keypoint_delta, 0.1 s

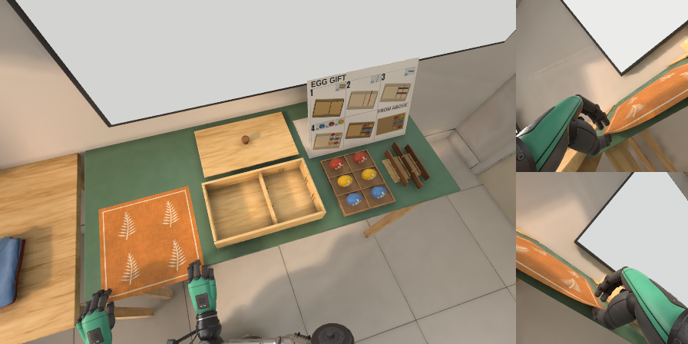R -184 893 118, -19 63 76, -15 -78 61, 15, tips 15 29 124, 24 60 125, 6 58 125, -10 40 66, -21 39 59. L -444 893 37, -28 63 73, 23 78 -59, 12, tips 15 -31 124, 24 -58 125, 7 -58 125, -10 -40 67, -21 -39 59. Base. Camera 909, 1 89 46, 100 -1 0

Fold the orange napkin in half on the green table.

R500500499499494505502506496t500504500i500495500m500495500r500500500l500500500 L500500499498495505502507496t500496500i500505500m500505500r500499500l500500500 B500500500
